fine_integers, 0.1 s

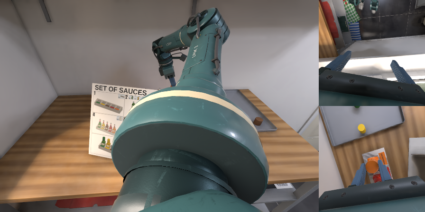R 144 -762 1033, -33 -9 -94, -24 97 -1, 33. L 459 189 1254, 0 0 -100, 0 100 0, 110. Base. Head -76 36. Camera 51 -85 1398, 20 -78 -59, -97 -25 0
14358,-76203,103342,3293,-27806,763,3328,45902,18862,125396,-18,-31410,45,11000,0,0,0,-13223,6327

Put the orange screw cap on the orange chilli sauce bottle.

14383,-76299,103342,3310,-27807,773,4428,45901,18872,125399,-19,-31411,49,11000,-28,-4,0,-13221,6326
